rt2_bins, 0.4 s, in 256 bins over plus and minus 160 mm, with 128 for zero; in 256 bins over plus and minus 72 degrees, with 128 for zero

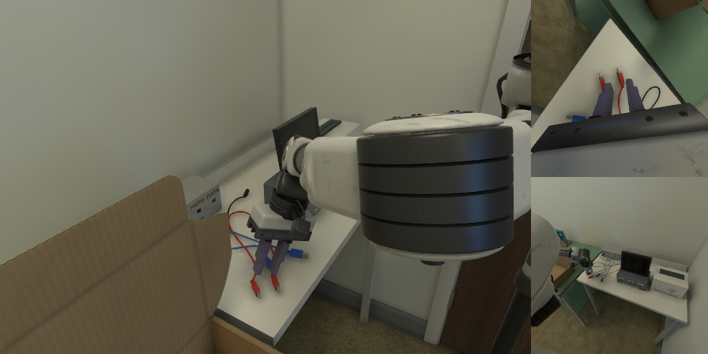R 632 58 63, 26 24 -93, 71 61 36, 24. Base. Camera 456 534 520, 30 -83 -46, -95 -31 -4

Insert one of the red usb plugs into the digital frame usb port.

0 127 131 125 129 127 120 200 128 128 128
